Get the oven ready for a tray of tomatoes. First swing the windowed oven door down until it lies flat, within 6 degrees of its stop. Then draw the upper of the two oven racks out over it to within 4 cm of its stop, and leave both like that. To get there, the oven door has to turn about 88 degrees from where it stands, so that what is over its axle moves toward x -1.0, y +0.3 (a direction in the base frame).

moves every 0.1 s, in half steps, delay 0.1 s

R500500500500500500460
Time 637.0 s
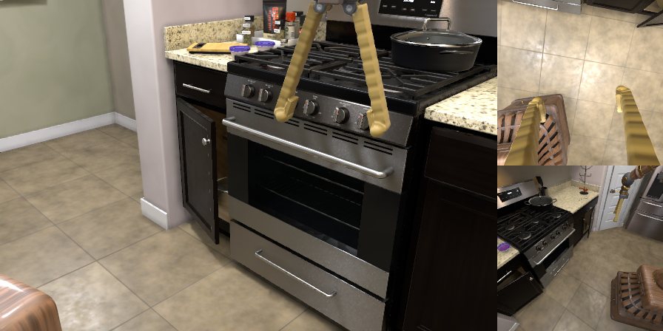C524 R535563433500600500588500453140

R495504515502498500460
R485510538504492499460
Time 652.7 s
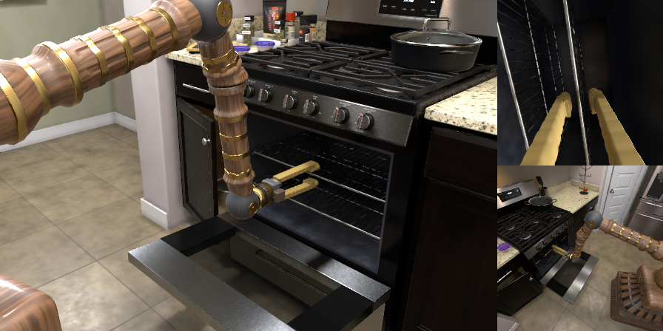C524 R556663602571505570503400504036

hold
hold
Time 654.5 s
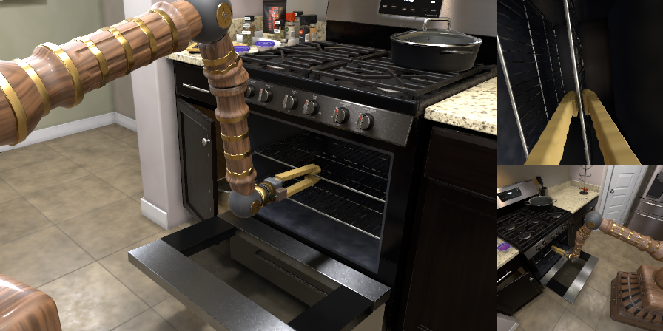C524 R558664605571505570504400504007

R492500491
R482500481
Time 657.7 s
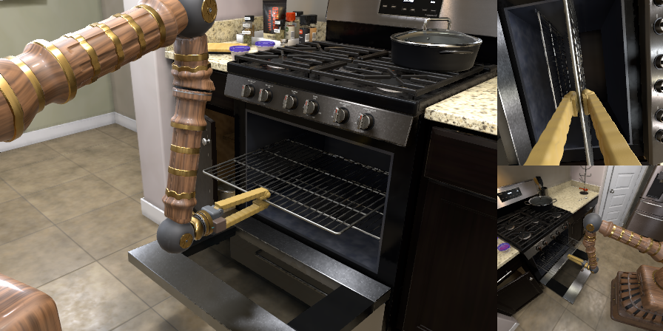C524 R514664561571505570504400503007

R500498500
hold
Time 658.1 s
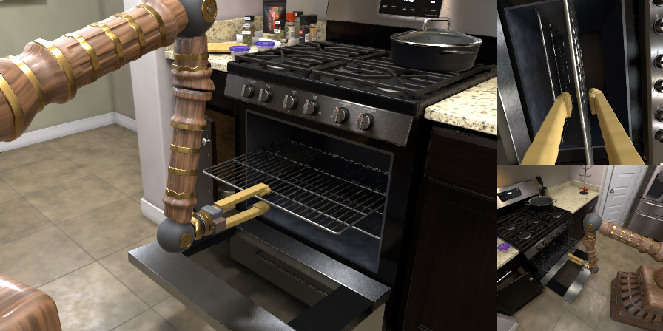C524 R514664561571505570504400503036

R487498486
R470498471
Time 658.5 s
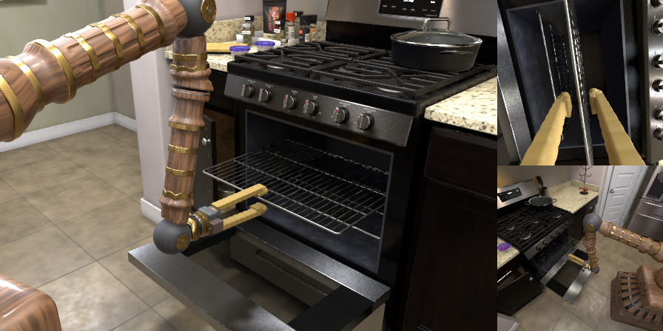C524 R509664557571505570504400504036

R444496442
R457496457
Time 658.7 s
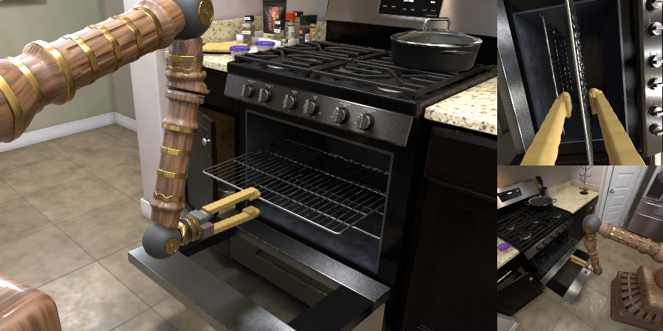C524 R504663552571506570504400504036

R475496476
hold
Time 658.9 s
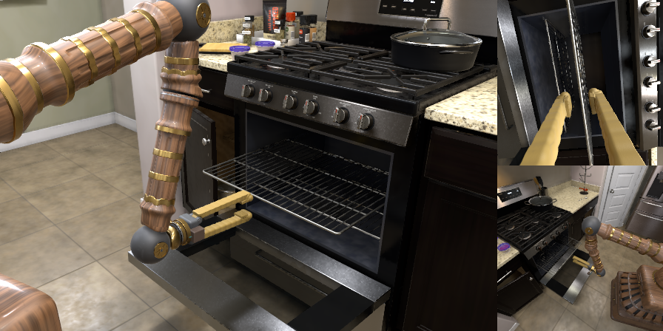C524 R499663547571506570504400504036

R500500498
hold
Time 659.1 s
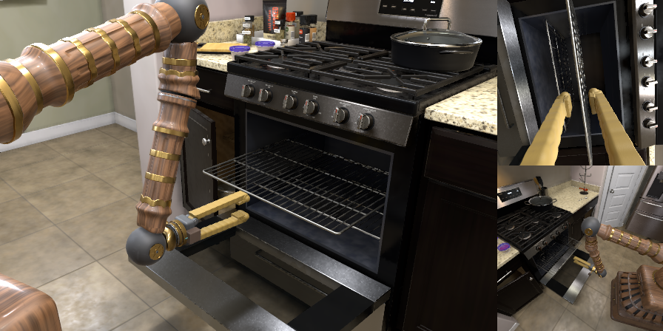C524 R498663546571506570504400504036

hold
hold
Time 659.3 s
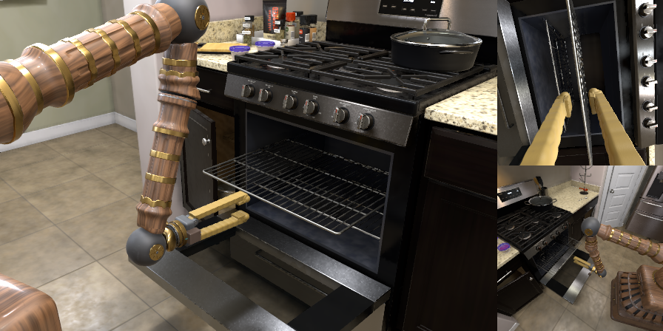C524 R498663546571505570504400504036

hold
hold
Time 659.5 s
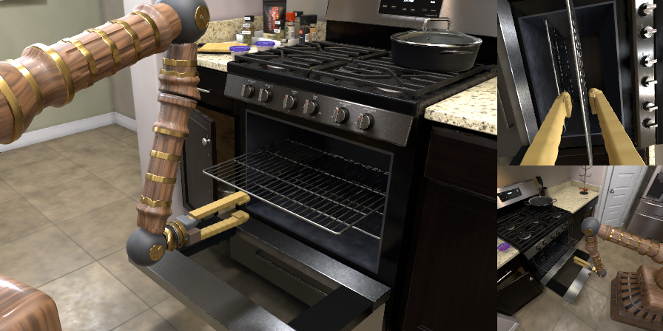C524 R498663546571505570504400504036

hold
hold
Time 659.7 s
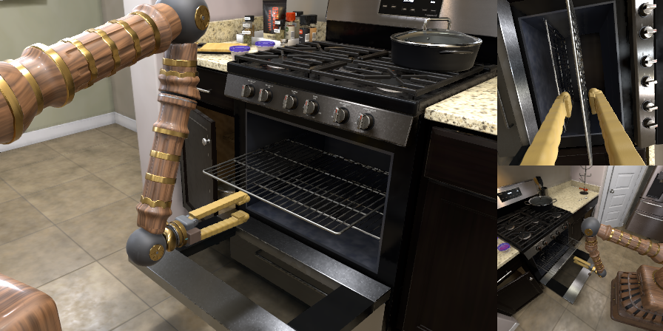C524 R498663546571505570504400504036

hold
hold
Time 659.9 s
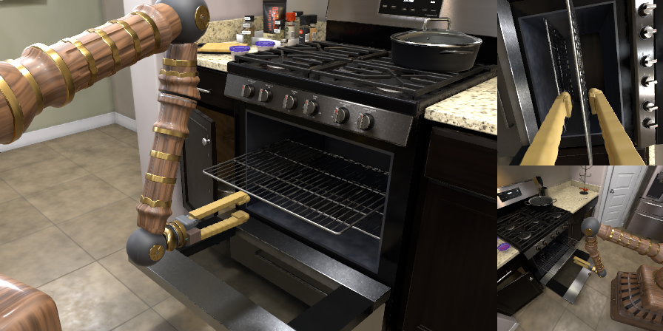C524 R498663546571505570504400504036

hold
hold
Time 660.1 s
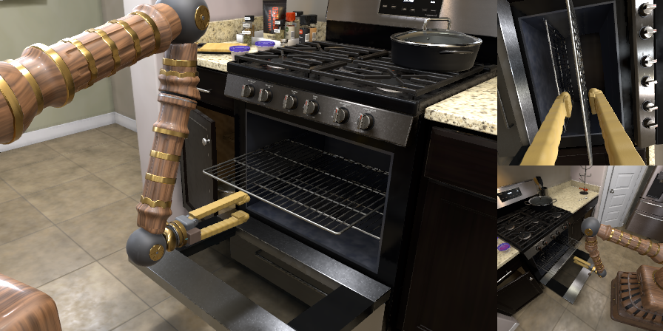C524 R498663546571505570504400504036

done
